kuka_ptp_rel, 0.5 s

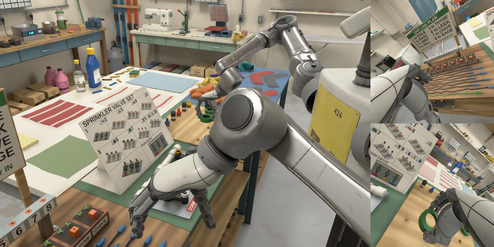R joints 86 116 -108 126 -129 53 -96, 410 -532 960, 0 -1 -100, 79 -62 1, 50, tips 13 17 134, 26 83 135, 7 83 135, -11 46 60. L joints 57 87 -33 133 76 -83 61, 561 333 1179, 0 0 -100, -100 0 0, 104, tips 9 10 133, 25 -112 135, 6 -113 135, -11 -113 131. Torso joints 732. Base. Camera 560 716 1567, -4 -89 -46, -100 4 1

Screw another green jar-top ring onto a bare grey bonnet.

R: PTP_REL {A1 2.02, A2 -13.52, A3 3.04, A4 4.54, A5 -1.67, A6 2.04, A7 1.04}
R: GRIP(34.6)
R: SET_thumb({thumb_x -1.0, thumb_y 0.1, thumb_z 0.0})
